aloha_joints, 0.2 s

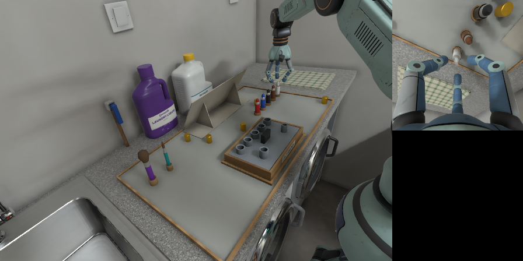R joints 44 47 59 5 70 -43, 455 -446 101, -1 1 -100, 100 -4 -1, 43, tips 0 -29 146, 25 15 147, -26 15 147. Torso joints 296. Base. Camera 96 469 475, 61 -58 -55, -75 -65 -15
[0.773, 0.814, 1.033, 0.084, 1.224, -0.757, 0.30, 0.000, -0.029, 0.146, 0.025, 0.015, 0.147, -0.026, 0.015, 0.147, 0.296, 0.000, 0.000, 0.000]

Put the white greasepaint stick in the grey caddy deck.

[0.772, 0.814, 1.032, 0.085, 1.225, -0.748, 0.30, 0.000, -0.030, 0.147, 0.026, 0.015, 0.147, -0.027, 0.015, 0.147, 0.296, 0.000, 0.000, 0.000]
